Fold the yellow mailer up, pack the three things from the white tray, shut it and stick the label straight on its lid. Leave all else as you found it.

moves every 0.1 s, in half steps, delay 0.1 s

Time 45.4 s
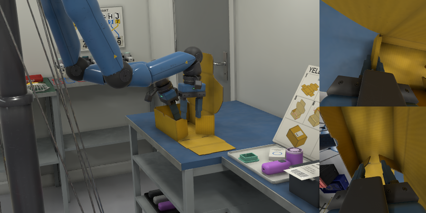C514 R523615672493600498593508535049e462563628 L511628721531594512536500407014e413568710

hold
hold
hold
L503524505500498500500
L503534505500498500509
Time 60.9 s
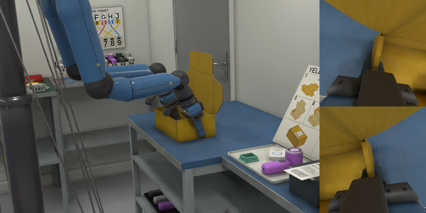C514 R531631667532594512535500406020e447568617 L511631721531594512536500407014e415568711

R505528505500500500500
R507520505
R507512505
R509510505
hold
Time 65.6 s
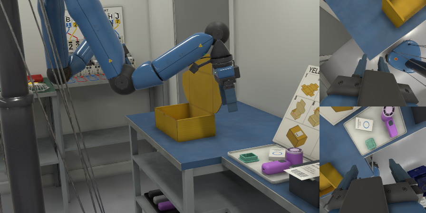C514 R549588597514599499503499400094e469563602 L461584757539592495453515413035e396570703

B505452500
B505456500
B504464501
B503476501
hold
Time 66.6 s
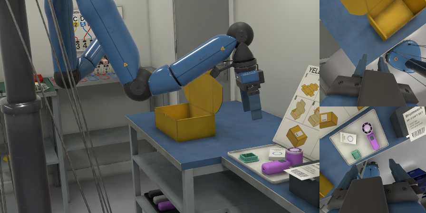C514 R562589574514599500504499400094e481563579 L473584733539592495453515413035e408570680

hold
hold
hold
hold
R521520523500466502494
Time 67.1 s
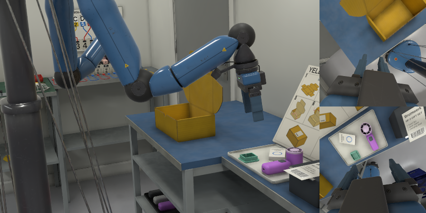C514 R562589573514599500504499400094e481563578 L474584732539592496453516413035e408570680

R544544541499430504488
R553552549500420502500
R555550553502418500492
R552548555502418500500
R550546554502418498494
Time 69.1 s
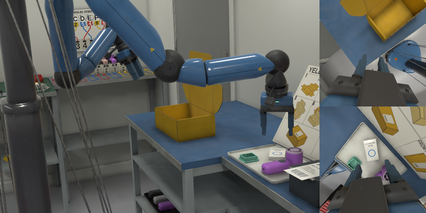C514 R585611595505599515596500472070e502551583 L474584732539592496453516413035e408570680

R505530519
R509560536502500500500
R507568533
R507562521
R504558511
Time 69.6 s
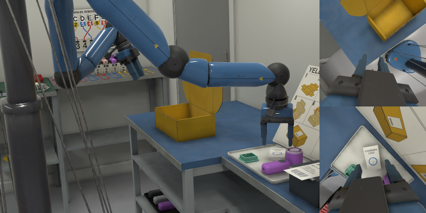C514 R587623601504599515596501472070e506548586 L474584732539592496453516413035e408570680

R499550504
R498530500
hold
hold
R500498500500500500460
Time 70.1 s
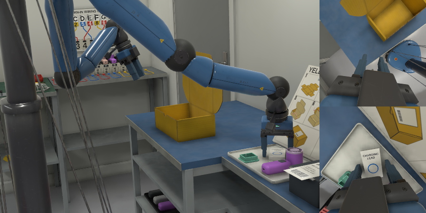C514 R587632602504599515596500472070e510544587 L474584732539592496453516413035e408570680

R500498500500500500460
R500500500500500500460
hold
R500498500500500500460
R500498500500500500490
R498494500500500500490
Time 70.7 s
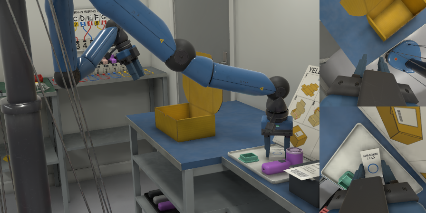C514 R587632602504599515596500472048e510544587 L474584732539592496453516413035e408570680

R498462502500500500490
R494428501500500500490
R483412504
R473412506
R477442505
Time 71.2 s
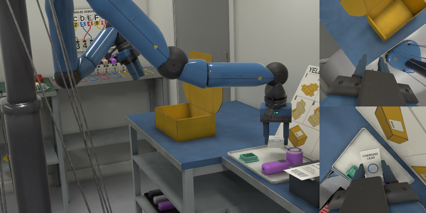C514 R585616603505599515596500471050e501552586 L474584732539592496453516413035e408570680

R490478502
hold
hold
hold
hold
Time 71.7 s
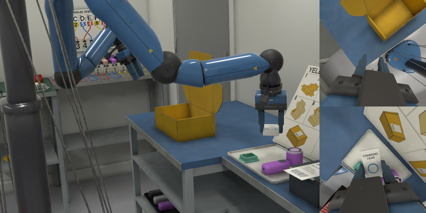C514 R582611603504599515596500472048e500553586 L474584732539592496453516413035e408570680

R459492530498520500500
R418486558498540502500
R401484568498546502500
R400482570500546502500
R400484570500546502500
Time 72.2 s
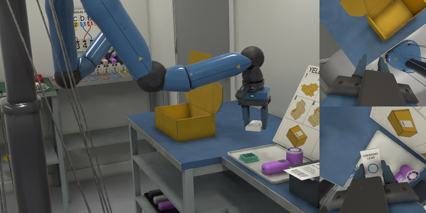C514 R566609615508599512584500446048e482562590 L474584732539592496453516413035e408570680

R403484568502546502500
R403484568502548500500
R403486568502548500500
R404486570502544500500
R412486575502540500500
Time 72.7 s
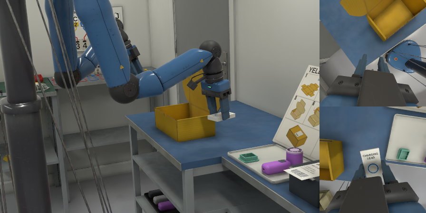C514 R540604634513599508553500415048e464568591 L474584732539592496453516413035e408570680

R428492586502530500500
R446500599502518500500
R463504610
R473508613502502502500
R478520604
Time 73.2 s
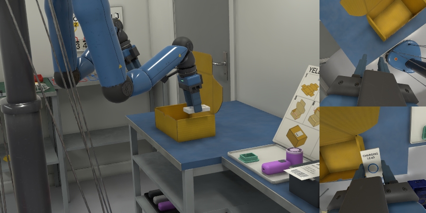C514 R525603657515599505535500406048e463567598 L474584732539592496453516413035e408570680

R483532586
R488554555
R492576525
R497582508
R500576502
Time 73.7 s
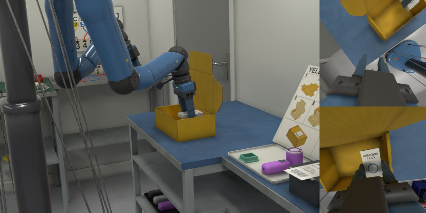C514 R521616677514599505535500406048e466564608 L474584732539592496453516413035e408570680

R500566500
R500552500500500500511
R500528500
hold
hold
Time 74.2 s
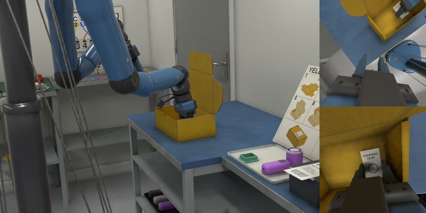C514 R521632677514599505535500406048e467563609 L474584732539592496453516413035e408570680

hold
hold
hold
hold
R500458500
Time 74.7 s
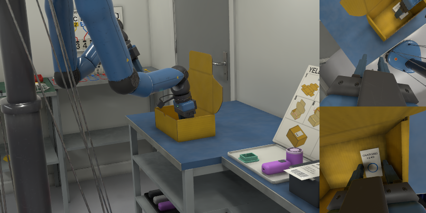C514 R521632677514599506535500406059e466563608 L474584732539592496453516413035e408570680

R500414500
R501398496
R502402488500500500505
R508420463
R514444435498500500512
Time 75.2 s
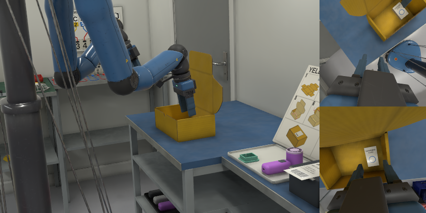C514 R521609675514599506535501406062e466564607 L474584732539592496453516413035e408570680

R520468408
R525484391500500500507
R528494383500502500500
R532498384
R543504389498502500500
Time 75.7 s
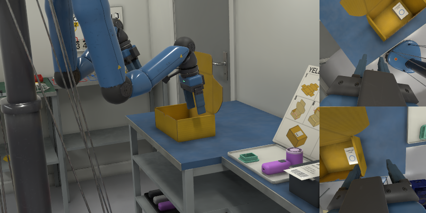C514 R527603648514599506534501406078e462568595 L474584732539592496453516413035e408570680

R553512395498504500500
R560516398498506500500
R562518398498506500500
R564520399498506500500
R562520398498506500500
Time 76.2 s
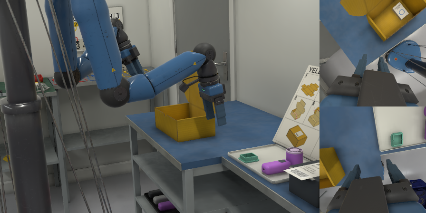C514 R544607616514599505530501405078e463568587 L474584732539592496453516413035e408570680

R564518399
R559516406498504498500
R537510441498504498500
hold
hold
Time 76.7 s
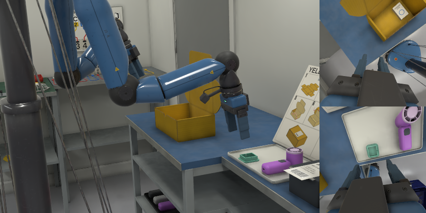C514 R556611598515599505527501404078e469567584 L474584732539592496453516413035e408570680

hold
hold
R500500498
hold
hold
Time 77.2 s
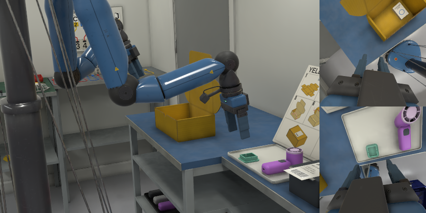C514 R556611598515599504527500404078e469567584 L474584732539592496453516413035e408570680

R521528505
R541558510500498500500
R539566510
R525562506
R512558502
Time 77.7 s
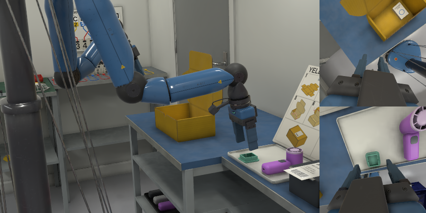C514 R563624600514599504528500404078e475565585 L474584732539592496453516413035e408570680

R502550500
R498528500
hold
hold
R500500500500500500460
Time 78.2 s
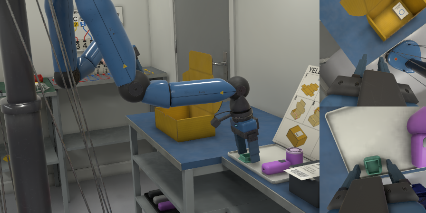C514 R563631600515599504528500404078e476565585 L474584732539592496453516413035e408570680

R500500500500500500460
R500500500500500500460
hold
R500498500500500500460
R500498500500500500460
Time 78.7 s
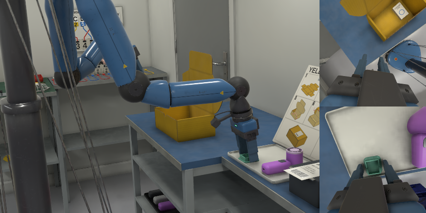C514 R563631600515599504528500404045e476565585 L474584732539592496453516413035e408570680

R500500500500500500460
R500500500500500500490
R500500500500500500490
R500500500500500500490
R498494500
R496460499
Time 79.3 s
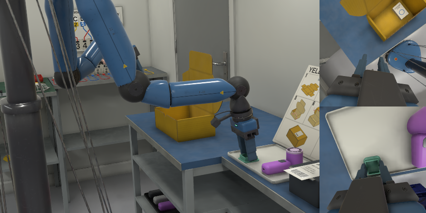C514 R563631600515599504528500404038e476565585 L474584732539592496453516413035e408570680

R494422501
R483408504
R473414506
R479448505
R492482501
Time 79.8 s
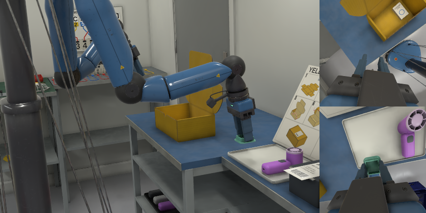C514 R559611600515599504528500404038e472566585 L474584732539592496453516413035e408570680

R500498500
hold
hold
hold
R469490542500498500500
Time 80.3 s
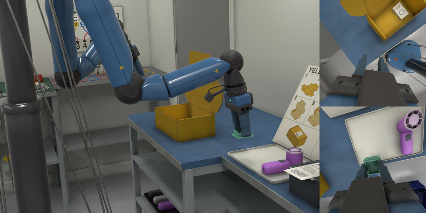C514 R559611600515599504528500404038e472566585 L474584732539592496453516413035e408570680

R439482582500496500500
R429478594500496500500
R429478596502496500500
R429480596502494500500
R431480595
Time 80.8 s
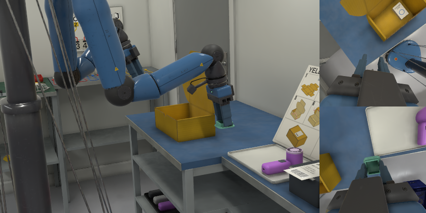C514 R543606623515599505531500405038e462568589 L473584732539592496453516413035e408570680

R435482595502496502500
R440484598502496502500
R449490606
R461498611500498500500
R468502615
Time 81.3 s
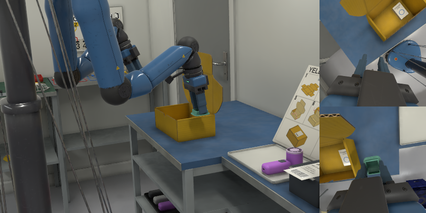C514 R528602647515599505534500406038e462568594 L474584732539592496453516413035e408570680

R472504617
R474504617
R476502618
R476504618
R479506612
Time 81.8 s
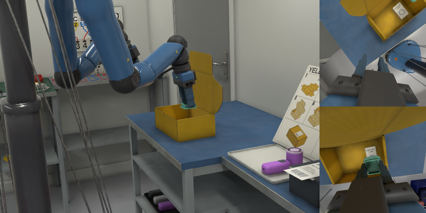C514 R521603679515599504535499406038e468562611 L474584732539592496453516413035e408570680

R493518596
R513534575
R525554546
R529570525
R519576509
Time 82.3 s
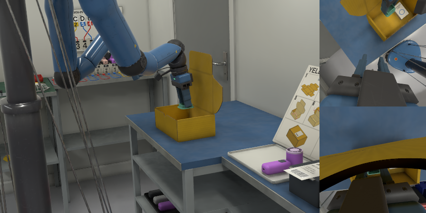C514 R521611702515599504535499406038e473552629 L474584732539592496453516413035e408570680

R508574501502500500500
R502564498
R500550500502500500511
R500526500
R500508498
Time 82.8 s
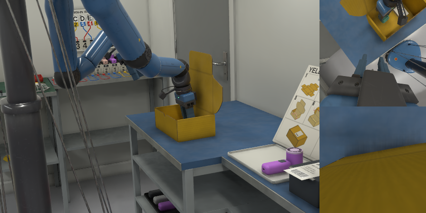C514 R523631703514599505535500406038e477546634 L474584732539592496453516413035e408570680

hold
hold
hold
hold
hold
R500458500
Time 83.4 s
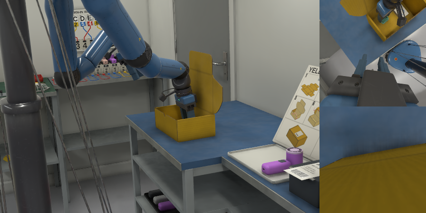C514 R523631703514599506535500406049e477546634 L474584732539592496453516413035e408570680

R498416500
R489402494
R476408486
R473424465
R479444442498500500506
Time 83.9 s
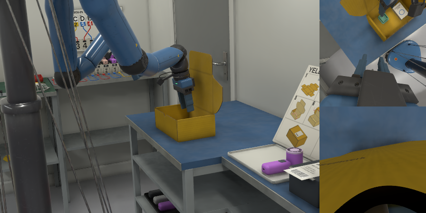C514 R520610701515599506535501406049e472554625 L474584732539592496453516413035e408570680

R497466417
R514484397500500500511
R523494388
R526494387498500500504
R526494385
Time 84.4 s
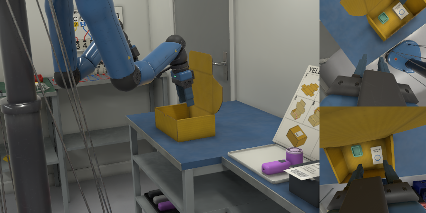C514 R521603675515599506535501406064e466564606 L474584732539592496453516413035e408570680

R526496387498502500504
R527496387
R529498387
R539502391
R550506396
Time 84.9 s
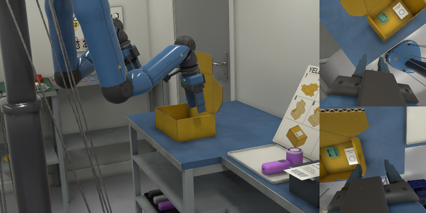C514 R528602647515599506535501406068e461568594 L474584732539592496453516413035e408570680

R558508400
R564512403
R566512403498502500500
R566510403
R564512403
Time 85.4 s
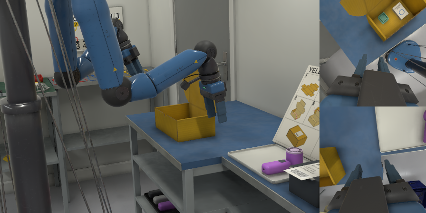C514 R543605620514599506534501406068e463568588 L474584732539592496453516413035e408570680

R564512401
R566512401
R566512403498502498500
R566512403
R566510401498502500500
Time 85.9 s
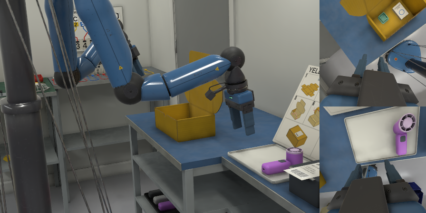C514 R561608594514599506534501406068e474566583 L474584732539592496453516413035e408570680

R566510401
R560510410
R537506443
R511500479
hold
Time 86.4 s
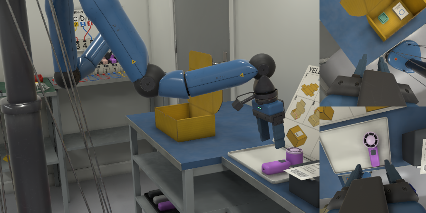C514 R576611570514599506533501406068e488560576 L474584732539592496453516413035e408570680

hold
hold
hold
R502500498
hold
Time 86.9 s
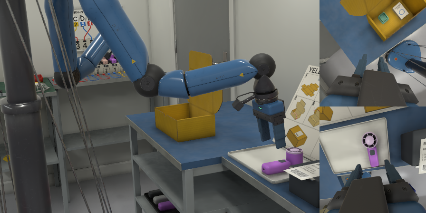C514 R576611570515599505533500406068e488560576 L474584732539592496453516413035e408570680

R504504501
R519530507
R535556511500502500500
R535564511
R523562508
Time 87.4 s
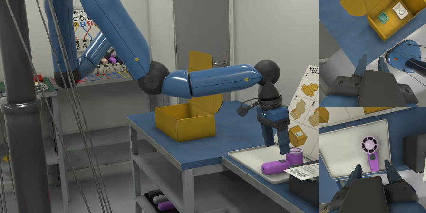C514 R580617572514599505532500405068e492558576 L473584732539592496453516413035e408570680

R512558504500500498500
R504548501
R498528500
hold
hold
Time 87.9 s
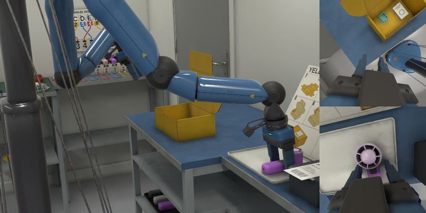C514 R583631573515599505532500405068e497555576 L474584732539592496453516413035e408570680

R500500500500500500460
R500500500500500500460
R500498500500500500460
hold
R500500500500500500460
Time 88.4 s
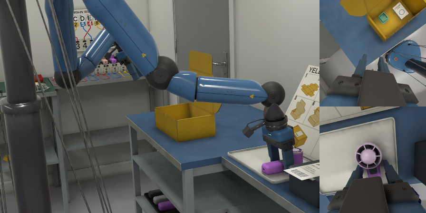C514 R583631573515599505532500405048e497555577 L474584732539592496453516413035e408570680

R500500500500500500460
hold
hold
R500494500
R498458500
R494420501
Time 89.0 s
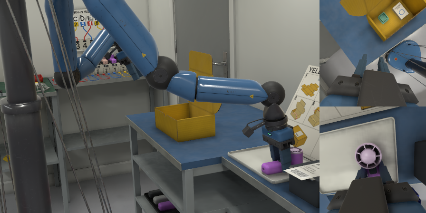C514 R583631573515599505532500405037e497555577 L474584732539592496453516413035e408570680

R481406505
R473412506
R479446505
hold
R500498500
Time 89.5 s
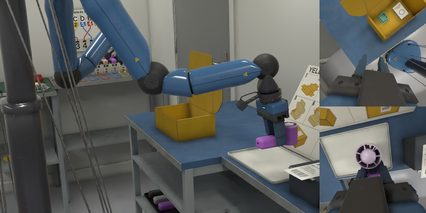C514 R579611574515599505532500405037e490559577 L473584732539592496453516413035e408570680

hold
R495498505500504500500
R472492538502524502500
R444488574501546504500
R431486591501556504500
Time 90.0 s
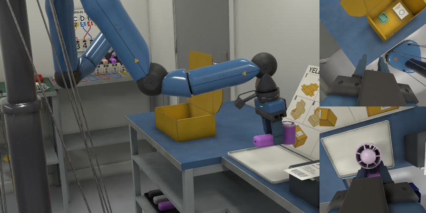C514 R577610577514599505524501403037e488560579 L474584732539592496453516413035e408570680

R431486593501558504500
R433488591501558504500
R436490589501558504500
R434488589500558502500
R434488589500558502500
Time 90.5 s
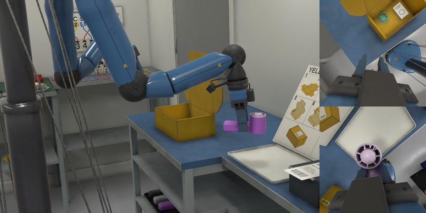C514 R557607605511599496464500407037e473566588 L474584732539592496453516413035e408570680

R434488589500558502500
R433488591500558500500
R433486591498558498500
R435486591500556498500
R437490592503550494500
